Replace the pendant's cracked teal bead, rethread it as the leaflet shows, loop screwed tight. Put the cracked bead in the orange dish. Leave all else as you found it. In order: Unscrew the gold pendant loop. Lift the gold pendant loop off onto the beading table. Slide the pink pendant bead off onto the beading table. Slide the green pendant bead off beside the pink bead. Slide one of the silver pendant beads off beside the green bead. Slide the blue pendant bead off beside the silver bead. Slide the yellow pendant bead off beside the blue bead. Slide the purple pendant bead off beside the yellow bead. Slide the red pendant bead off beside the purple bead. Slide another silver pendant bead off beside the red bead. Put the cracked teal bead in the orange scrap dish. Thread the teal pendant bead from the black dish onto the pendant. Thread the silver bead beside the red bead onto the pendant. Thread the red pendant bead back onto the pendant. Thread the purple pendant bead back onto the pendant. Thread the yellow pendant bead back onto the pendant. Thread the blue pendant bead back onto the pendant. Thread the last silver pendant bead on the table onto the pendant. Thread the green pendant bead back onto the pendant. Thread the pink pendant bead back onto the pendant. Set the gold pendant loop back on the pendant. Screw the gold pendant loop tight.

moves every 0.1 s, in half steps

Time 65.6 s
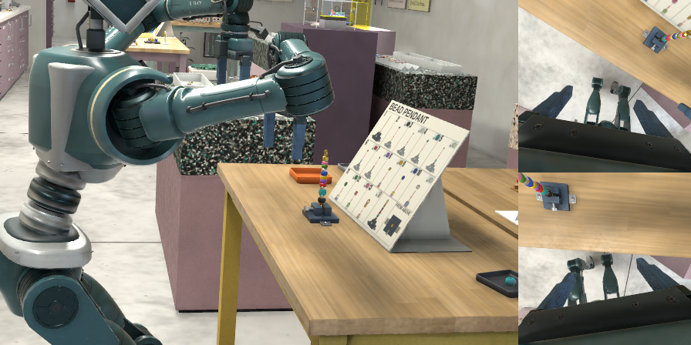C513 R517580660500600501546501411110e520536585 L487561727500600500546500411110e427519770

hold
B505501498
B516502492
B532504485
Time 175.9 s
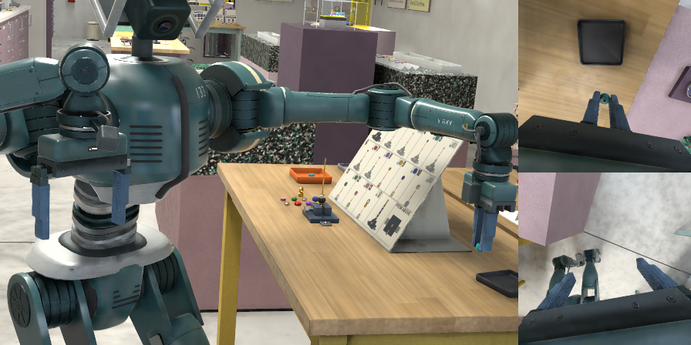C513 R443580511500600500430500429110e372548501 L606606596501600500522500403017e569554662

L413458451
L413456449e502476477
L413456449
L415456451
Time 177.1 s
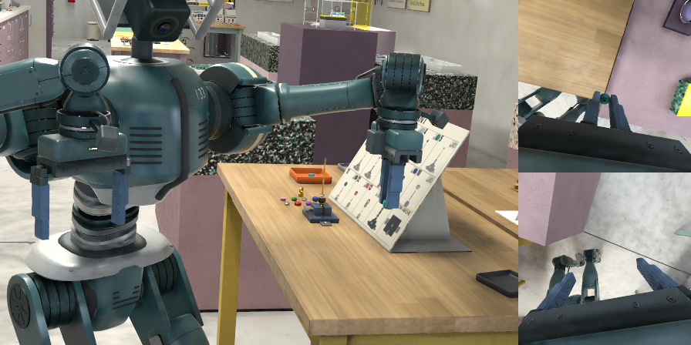C513 R443580511500600500430500429110e372548501 L557581569500600500522500403017e568543641

hold
hold
hold
B500501502
B499503508
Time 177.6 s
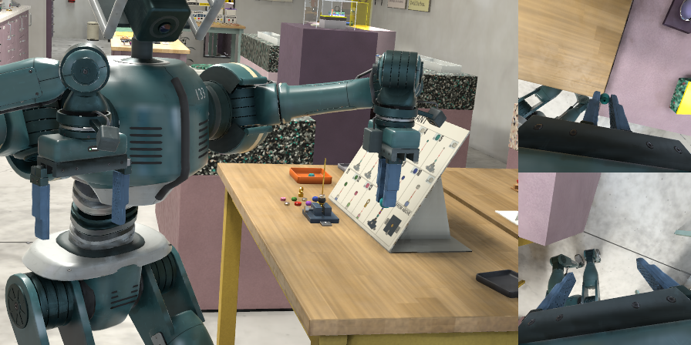C513 R444580511500600500430500429110e372548501 L556581568500600500523500403017e568542640

B498505516
L500500502 B497508526
B496511534
B495515543
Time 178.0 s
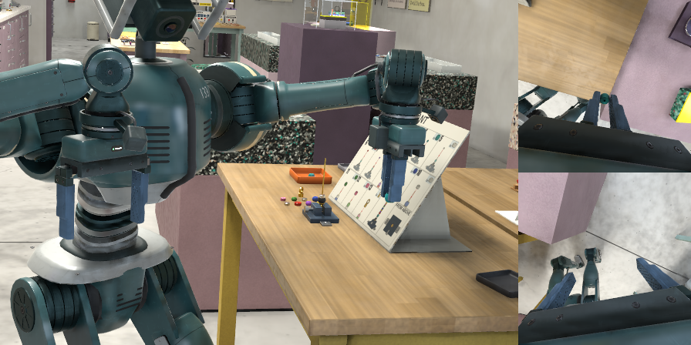C513 R452580514500600500435500424110e382548500 L561581579500600500529500404017e567542652

B494517550
B493519557
B492521564
B491523570
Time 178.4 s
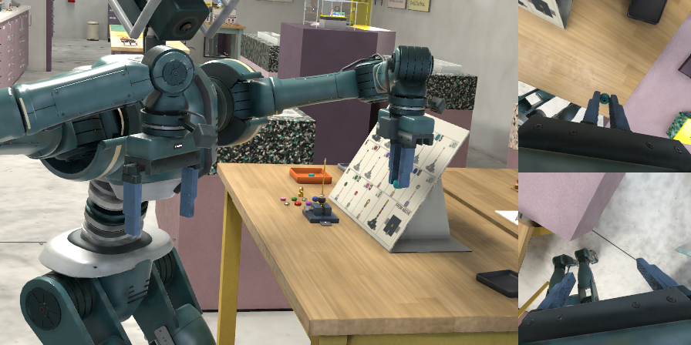C513 R472580525500600500448500415110e405548499 L569581606500600500544500410017e563542679

B491524574
B490526578
B489527582
B489528584
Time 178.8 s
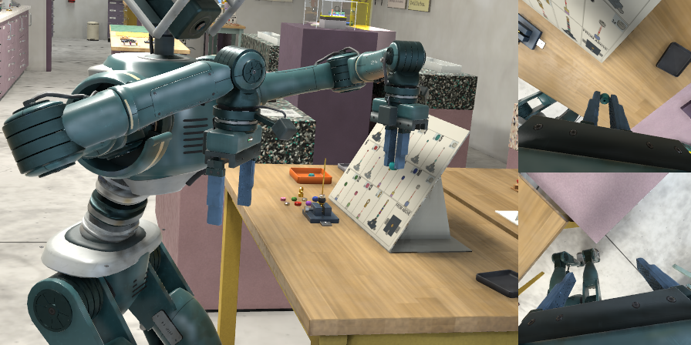C513 R496580544500600500468500405110e436548504 L572581645500600500563500422017e550542715

B489528586
B488528587
B488527585
B489527583
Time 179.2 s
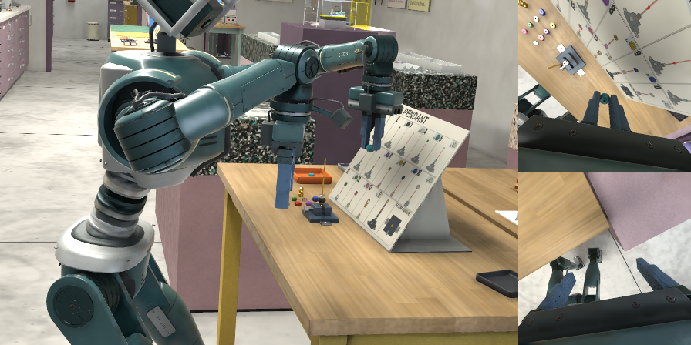C513 R517580572500600500493500400110e469548518 L565581689500600499580499441017e527542751

B490527581
L500500500502500502500 B490526579
B491524573
B491523569
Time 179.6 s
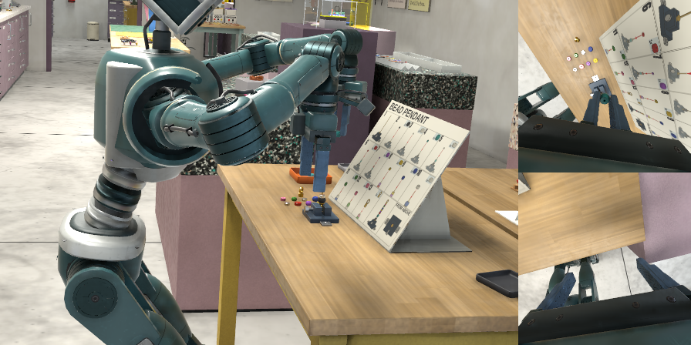C513 R529580600500600500516500401110e495548537 L550581725500600500592500460017e499542777

B492521563
L500500500 B493518556
B494516548
L502500498500500500500 B495514541
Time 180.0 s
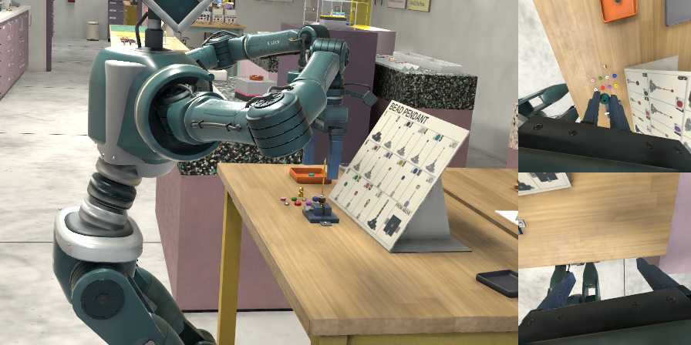C513 R534580623500600500532500405110e511548555 L533581749500600500597500476017e474542792

B496511533
B498508524
B499505515
hold
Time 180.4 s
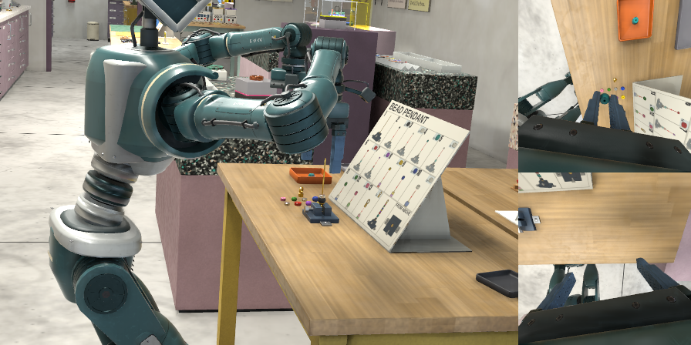C513 R535580633500600500539500408110e517548564 L525581760500600500599500484017e463542797

hold
hold
hold
hold
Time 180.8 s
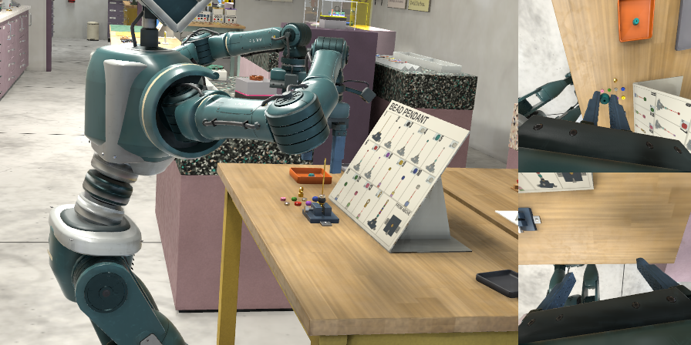C513 R535580633500600500539500408110e517548564 L525581759500600500599500484017e463542797

L506500478
L515502452500502500500
L524502424500508500500
L531502407500516500500
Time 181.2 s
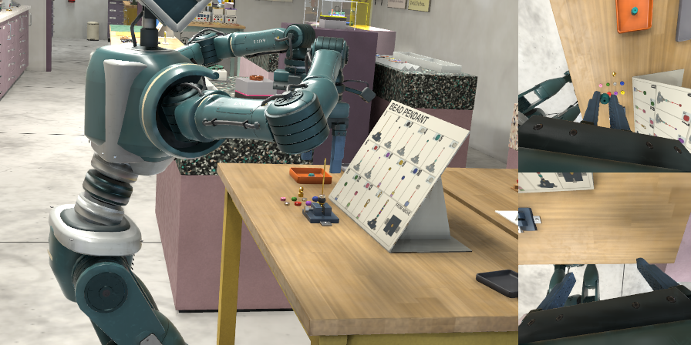C513 R535580633500600500539500408110e517548564 L528581751500600500598500482017e468542794

L533502396500520500500
L534504392500522500500
L534504392500522500500
L534506392500522498500
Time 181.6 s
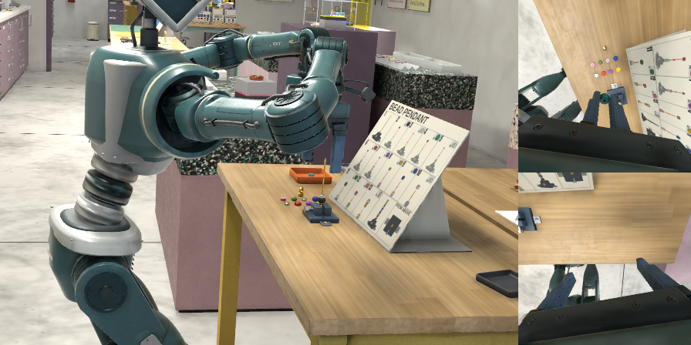C513 R535580633500600500539500408110e517548564 L535582729499600501594501467017e483540780

L533506396498522498500
L532506400498522498500e548492422
L524506424500520500500
L517504448500526500500
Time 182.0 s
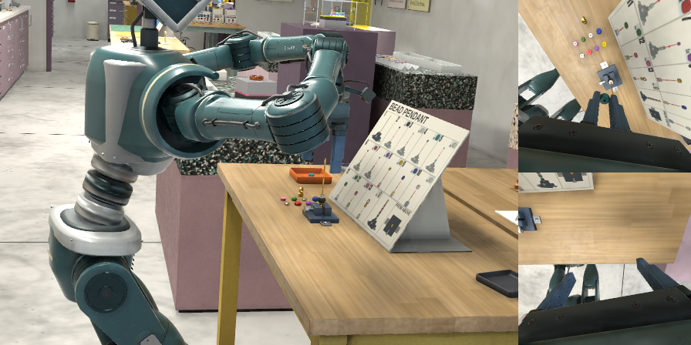C513 R535580633500600500539500408110e517548564 L541583709499600500588501453017e493539765

L509502474498558498500
L504500491498594498500
L500500500500610498500
L500500500500606500500
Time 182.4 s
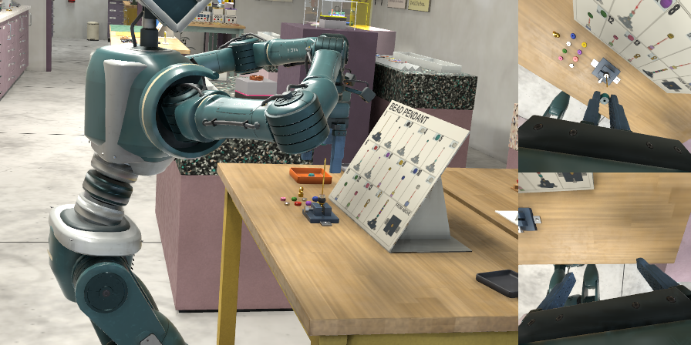C513 R535580633500600500539500408110e517548564 L542583706500600500549500413017e495541762

L500500502500570500500
L500500502500530500500
hold
hold
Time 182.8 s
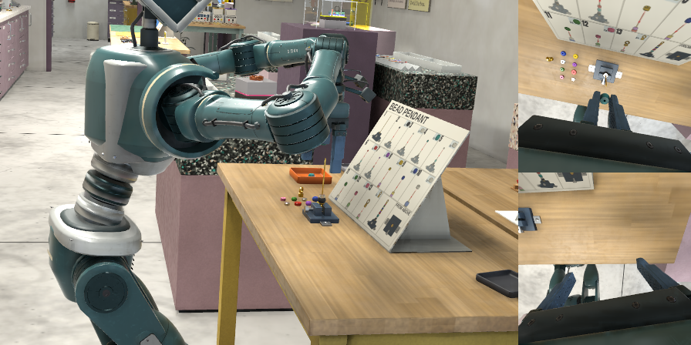C513 R535580633500600500539500408110e517548564 L542583706500600500519500402017e495542762

hold
hold
hold
L508518499
L514534499
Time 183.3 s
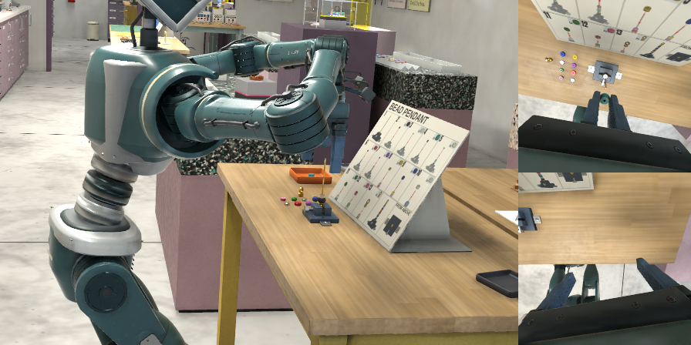C513 R535580633500600500539500408110e517548564 L543585706500600500519500402017e495543762

L512538500
L506528501
L500520500
L500522500
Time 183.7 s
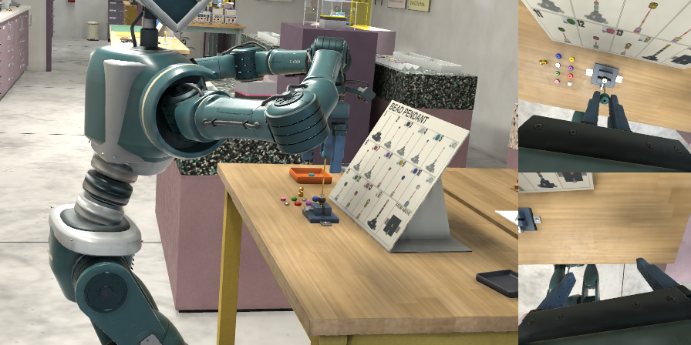C513 R535580633500600500539500408110e517548564 L545591706500600500519500402017e496546762

L500534500
L500552500
L500570500
L498580500
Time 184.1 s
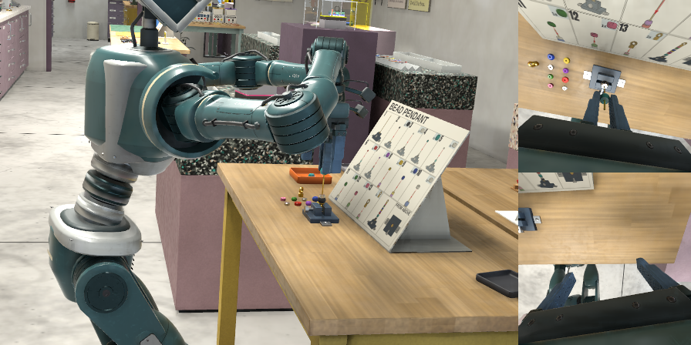C513 R535580633500600500539500408110e517548564 L545603706500600500519500402017e496551762

L500572500
L500554500
L500532500
L500516500
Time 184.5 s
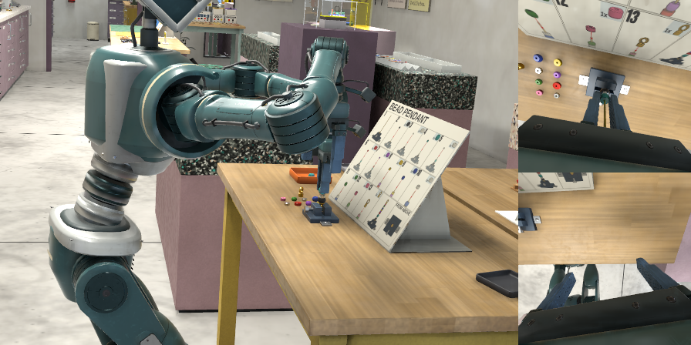C513 R535580633500600500539500408110e517548564 L545613706500600500519500402017e496557763

hold
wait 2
L500500500500500500512
hold
hold
